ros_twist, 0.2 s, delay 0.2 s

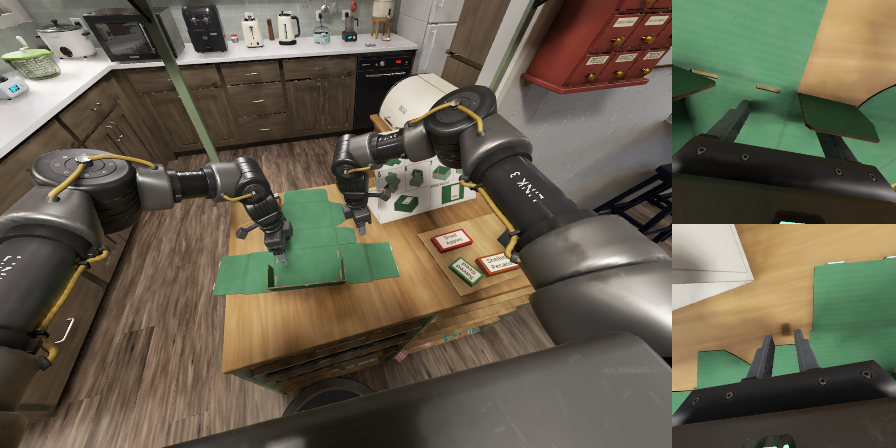R 599 -192 874, -2 -18 -98, -100 -5 3, 28. L 574 59 856, -1 -14 -99, 100 -8 0, 90. Base. Head -11 49. Camera 147 -15 1452, 64 -13 -76, -20 -98 0

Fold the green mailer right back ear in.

right_twist: {linear: {x: -0.001, y: -0.002, z: -0.001}, angular: {x: 0.00, y: 0.01, z: 0.00}}
right_gripper: {position: 0.028}
left_twist: {linear: {x: 0.000, y: 0.000, z: 0.000}, angular: {x: 0.00, y: 0.00, z: 0.00}}
left_gripper: {position: 0.090}
cmd_vel: {linear: {x: 0.000, y: 0.000}, angular: {z: 0.00}}
head: {pan: 0.00, tilt: 0.00}
